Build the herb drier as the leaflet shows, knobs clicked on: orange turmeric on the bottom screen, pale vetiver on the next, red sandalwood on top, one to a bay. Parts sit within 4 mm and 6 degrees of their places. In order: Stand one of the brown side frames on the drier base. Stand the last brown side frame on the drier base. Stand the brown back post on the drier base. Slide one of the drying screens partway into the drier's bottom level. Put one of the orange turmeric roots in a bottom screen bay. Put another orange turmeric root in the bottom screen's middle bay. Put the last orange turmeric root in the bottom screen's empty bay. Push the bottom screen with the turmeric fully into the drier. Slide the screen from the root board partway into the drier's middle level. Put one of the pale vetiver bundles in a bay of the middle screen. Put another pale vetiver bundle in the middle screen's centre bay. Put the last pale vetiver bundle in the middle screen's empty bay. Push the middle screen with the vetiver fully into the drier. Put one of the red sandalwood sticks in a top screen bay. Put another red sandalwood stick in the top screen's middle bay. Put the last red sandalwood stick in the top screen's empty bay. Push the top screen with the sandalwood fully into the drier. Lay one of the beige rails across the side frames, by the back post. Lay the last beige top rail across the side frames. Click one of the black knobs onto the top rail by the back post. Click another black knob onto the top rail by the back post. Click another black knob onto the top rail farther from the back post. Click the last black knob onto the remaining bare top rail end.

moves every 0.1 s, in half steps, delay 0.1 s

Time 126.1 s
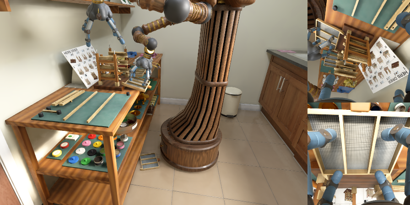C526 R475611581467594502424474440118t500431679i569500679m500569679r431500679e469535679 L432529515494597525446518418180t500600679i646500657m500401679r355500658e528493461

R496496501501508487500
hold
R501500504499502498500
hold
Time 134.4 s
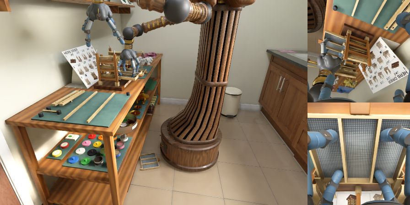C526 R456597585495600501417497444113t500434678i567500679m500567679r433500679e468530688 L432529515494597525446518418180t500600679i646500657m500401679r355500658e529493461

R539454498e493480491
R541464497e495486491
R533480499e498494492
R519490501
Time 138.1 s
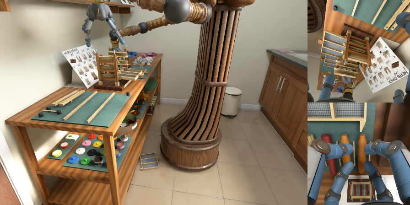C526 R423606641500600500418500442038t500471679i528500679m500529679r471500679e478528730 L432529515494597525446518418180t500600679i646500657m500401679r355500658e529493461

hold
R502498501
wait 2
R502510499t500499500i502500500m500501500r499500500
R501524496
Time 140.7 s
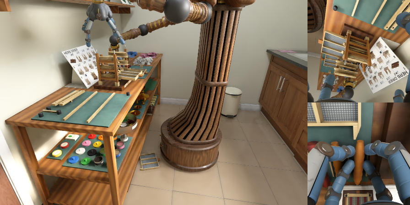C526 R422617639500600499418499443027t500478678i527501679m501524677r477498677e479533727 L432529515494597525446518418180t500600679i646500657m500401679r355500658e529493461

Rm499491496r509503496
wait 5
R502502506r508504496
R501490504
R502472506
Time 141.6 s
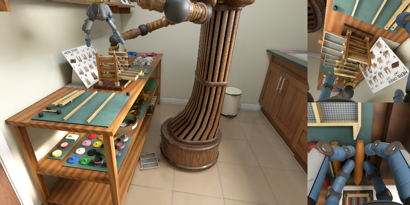C526 R422617639500600499418500443027t500478678i527501679m501524677r477498677e479533727 L432529515494597525446518418180t500600679i646500657m500401679r355500658e529493461

R501444512501500502500i485498493m497491496r508504496
R511426518e498464521
R537426515e502464529
R564438507e508478529
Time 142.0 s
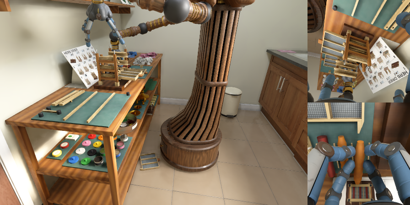C526 R423607641499600500418499443026t500478678i526502679m501524677r477499677e478528730 L432529516494597525446518418180t500600679i646500657m500401679r355500658e529493461

R585458493501502502500e511492524
R597472483i486496493r508505496e508500514
R602478480e506506507
R602478478500502500500e502506501
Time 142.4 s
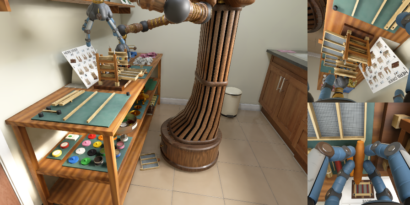C526 R440596640497600500417498444026t500478678i526502679m501524677r477499677e481525737 L432529515494597525446518418180t500600679i646500657m500401679r355500658e529493461

R602478478e501508496
R602478478502502499500e495504491
R601478474
R596480465500500500500t500505497m496491496r508506496
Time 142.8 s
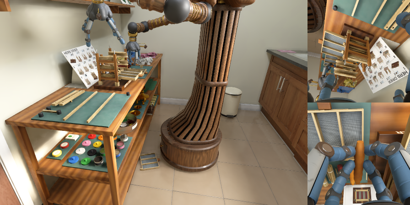C526 R462591635496600500417497445026t500478678i526502679m501524677r477499677e482526737 L432529515494597525446518418180t500600679i646500657m500401679r355500658e529493461

R580482445500500500500
R560486425e461502418
R531492408
R504496401
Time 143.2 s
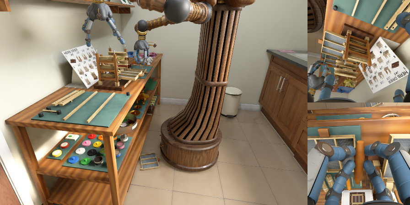C526 R479588623495600501416496445026t500478678i526502679m501524678r477499677e476527725 L432529515494597525446518418180t500600679i646500657m500401679r355500658e529493461

R489498399
R483500401e475496401
R481500401i486495493m495490496e480492404
R481500401e485492402
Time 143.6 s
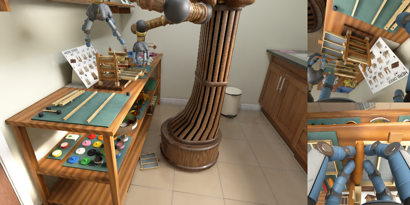C526 R477588600496600502416498445026t500478678i526502679m501524678r477500677e468527702 L432529515494597525446518418180t500600679i646500657m500401679r355500658e528493461

R481500401e491492401
R481500401e496492404
R476502405e500492411
R469506417e503492422
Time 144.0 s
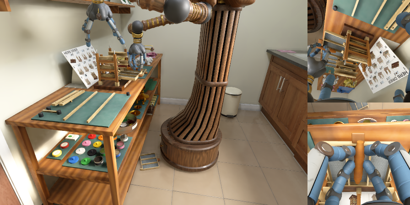C526 R473588578497600502416498445026t500478678i525502679m501524678r477499677e466525680 L432529515494597525446518418180t500600679i646500657m500401679r355500658e529493461

R454512453
R445518488
R451518510497502503500
R464514514t500504498i486495493m494490495r509507496
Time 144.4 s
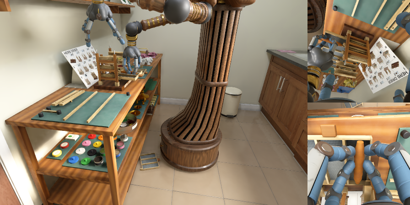C526 R463591566497600502416498445026t500478678i525502679m501524678r477499677e467524669 L432529515494597525446518418180t500600679i646500657m500401679r355500658e528493461

R480506510499500502500
hold
hold
hold
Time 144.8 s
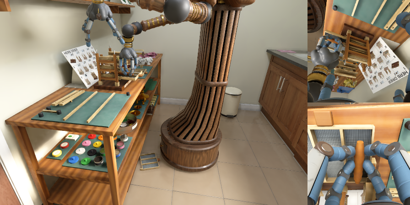C526 R458593567496600501416497446026t500478678i525502679m501524678r476499678e467525671 L432529515494597525446518418180t500600679i646500657m500401679r355500658e529493461

hold
hold
Rt500502500i491495496m495493497r505505498
R503498503
Rt500502499r506505497
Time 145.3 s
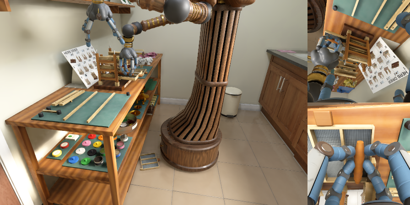C526 R458593567495600501416497446027t500478678i525501679m501524678r476499678e467525671 L432529515494597525446518418180t500600679i646500657m500401679r355500658e529493461

hold
hold
R501506504500496500500
R499514504500494500500
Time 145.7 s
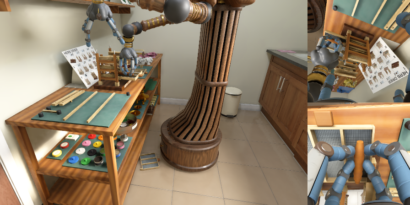C526 R458593567495600501416497446027t500477678i526501679m501524678r476499678e467525671 L432529515494597525446518418180t500600679i646500657m500401679r355500658e529493461

R500518506500492500500
R502518506500494500500
R501510504500496500500
hold
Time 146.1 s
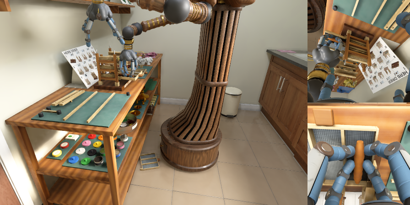C526 R458597568496600501419497442027t500477678i526501679m501524678r476499678e467527672 L432529515494597525446518418180t500600679i646500657m500401679r355500658e529493461

R502498501
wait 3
Rt500501499i495498498m498497498r504503498
Rt500499500i499500500m500499500r501500500
Ri501500500m500501500r499500500
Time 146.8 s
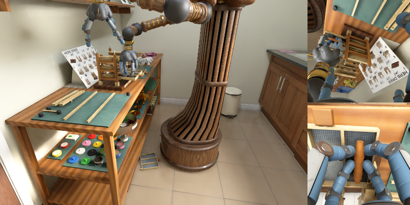C526 R458597568496600501419497441027t500477678i526501679m501524678r476499678e467527672 L432529515494597525446518418180t500600679i646500657m500401679r355500658e529493461

Rt500498500i502500500m500502500r498501500
Rt500498500i502499500m499503500r497501500
Rt500497500i503499500m499503500r497501500
Rm499503500r497501500
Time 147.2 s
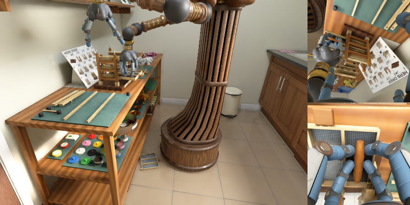C526 R458597568496600501419497441030t500476678i527502679m501525678r474498678e467527672 L432529515494597525446518418180t500600679i646500657m500401679r355500658e529493461

Rt500497501i503500500m500503501
R503496503t500497501m500503501e498494492
R503494503i503501500m501504501e496490495
R502484501t500497501r501500500
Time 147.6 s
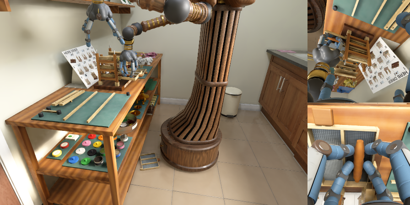C526 R458597568495600501419497441033t500474678i529500679m500527678r472499678e467527672 L432529515494597525446518418180t500600679i646500657m500401679r355500658e529493461

R504472501t500497501r502500500
R514456506i500500501m500501500r501500500
R524440518i498499500m499499500
R529446544r499500501
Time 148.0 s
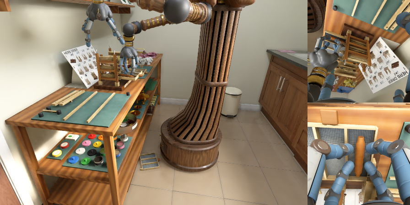C526 R460590569495600501419497441039t500471679i531501679m501530678r473499678e466524672 L432529515494597525446518418180t500600679i646500657m500401679r355500658e529493461

R530472579m499499501e496494568
R530494602r498501501e501504593
R529500610e508510595
R528500608e513512598
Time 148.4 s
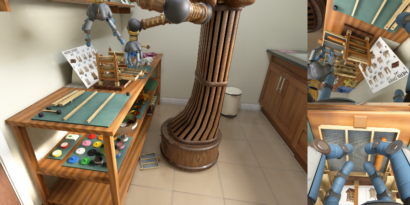C526 R466584586495600500419496441038t500471679i529500679m500529679r472500679e465522687 L432529516494597525446518418180t500600679i646500657m500401679r355500658e528493461

R530500608e518510595
R532502607e523510597
R530502608e529508598
R522502610e536508600
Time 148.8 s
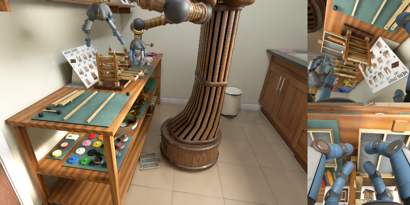C526 R472584609495600500419496441038t500471679i529500679m500529679r471500679e470524710 L432529515494597525446518418180t500600679i646500657m500401679r355500658e529493461

R512504609e541504603
R487512601e543500596
R454518588
R426522568501502496500
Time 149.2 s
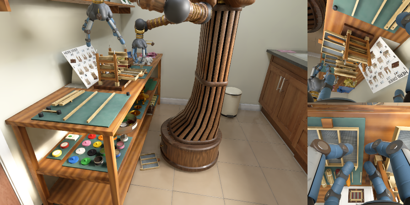C526 R472586632495600500420496441038t500471679i529500679m500529679r471500679e479525733 L432528516494597525446518418180t500600679i646500657m500401679r355500658e529493461

R410524550501502496500
R402524537501502498500e505496509
R401524532e498492501
R399524532500502500500e494494493
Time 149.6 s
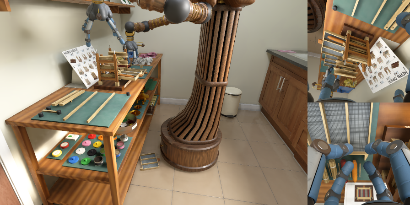C526 R451592642499600501419499442038t500471679i529500679m500529679r471500679e484526741 L432529515494597525446518418180t500600679i646500657m500401679r355500658e529493461

R401524532e492500488
R407530530498500501500e491506484
R420540524498500501500e490510478
R445544517
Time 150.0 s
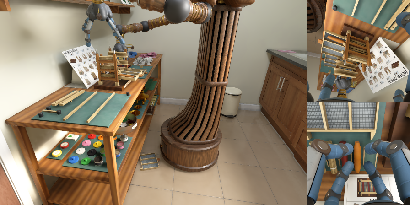C526 R430599648501600500418501442038t500471679i529500679m500529679r471500679e482525739 L432529515494597525446518418180t500600679i646500657m500401679r355500658e529493461

R472540510
R493528504
R502512501501500502500
hold
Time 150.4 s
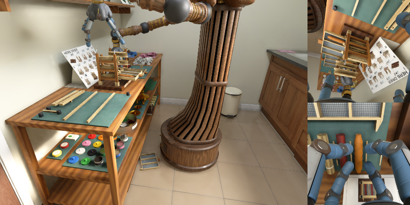C526 R424606650500600500418500442038t500471679i529500679m500529679r471500679e482528737 L432529515494597525446518418180t500600679i646500657m500401679r355500658e529493461

hold
hold
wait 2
R502498499
hold
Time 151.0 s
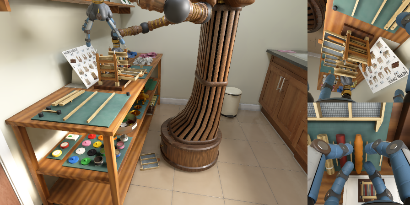C526 R424606650500600500418500442038t500471679i529500679m500529679r471500679e482529737 L432529515494597525446518418180t500600679i646500657m500401679r355500658e529493461

hold
hold
R501510504t500499500i501500500m500501500r499500500
R501524504
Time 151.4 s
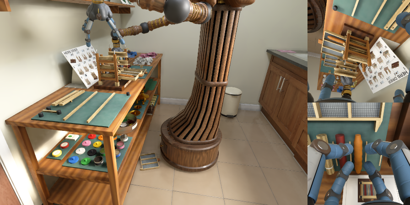C526 R424606650500600500418500442038t500471679i529500679m500529679r471500679e482529737 L432529515494597525446518418180t500600679i646500657m500401679r355500658e529493461

R503536503
R502542501
R502536501e502516491
R502526501e500508494
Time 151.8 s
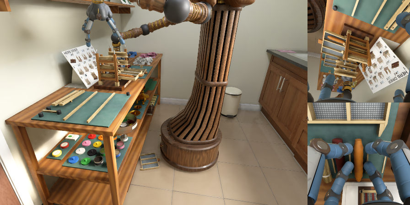C526 R424615650500600500418500442040t500470679i530500679m500530679r470500679e483533736 L432529515494597525446518418180t500600679i646500657m500401679r355500658e529493461

hold
R503506503
Rm500501500
Rm500502501
Rt500503500i497500500m499499501r502500501
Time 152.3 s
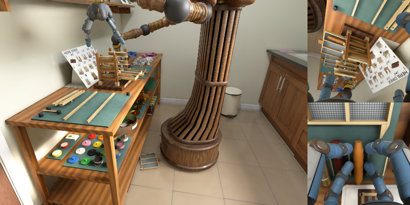C526 R424616650499600500418500442039t500470679i530500679m501529678r471500678e483533735 L432529515494597525446518418180t500600679i646500657m500401679r355500658e529493461

Rt500505500i495500500m499497501r504500501
Rt500505500m499496501
Rt500505500i499500499m499495500r505500500
Rt500500499m499495500r506500500
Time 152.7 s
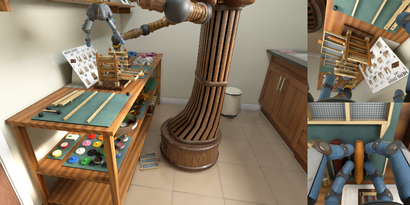C526 R424616650499600500418500442034t500474679i529500680m501527679r473500679e483533735 L432529515494597525446518418180t500600679i646500657m500401679r355500658e529493461

Rt500502499i496500498m500498499r502501499
Rt500505497i491500497m499494497r505501497
Rt500509496i486500495m499491495r509501495
Rt500509496i485499494m499489495r511501495
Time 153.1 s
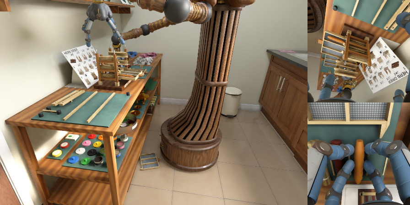C526 R424616650500600500418500442030t500475679i528501679m501525678r476499678e483534735 L432529515494597525446518418180t500600679i646500657m500401679r355500658e529493461

hold
Rr509503496
hold
Rr509504496
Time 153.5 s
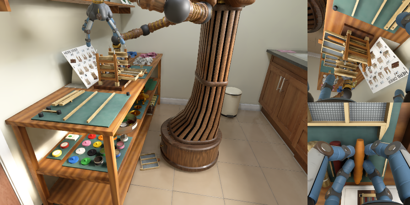C526 R424617650500600500418500442026t500477678i527501679m502523677r478497677e483534735 L432529515494597525446518418180t500600679i646500657m500401679r355500658e529493461

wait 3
R501500504i486498494m497492497r508505496
R501486504
R499468504
R501438502i487497493m497490495r508505496
R512418497501500502500t500503499i493495497m496494497r505505498e490460507
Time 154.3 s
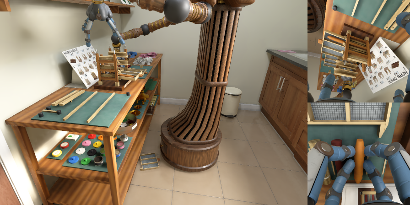C526 R424612650500600500418500442027t500477678i524503678m502524678r478498677e483531736 L431529516494597525446518418180t500600679i646500657m500401679r355500658e529493461

R542426488t500504498i493494496e495466512
R575444477501502502500i492494496m496492496r507506496e501484512
R594462472t500506497i491494495m495491496r509506496e505498509
R602472470500502500500i490494495r509506495e503502503
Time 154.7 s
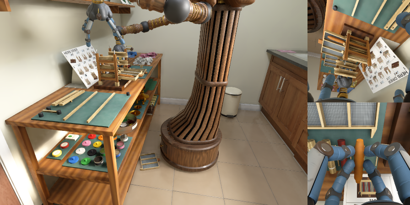C526 R432599647498600500418498443027t500477678i524503678m502524678r477498678e483526739 L432529515494597525446518418180t500600679i646500657m500401679r355500658e529493461

R605478469500502500500e501506498
R605480467500502500500i490493495m495491495e498508492
R605478467502502499500m494491495r509507496
R604478465502502499500
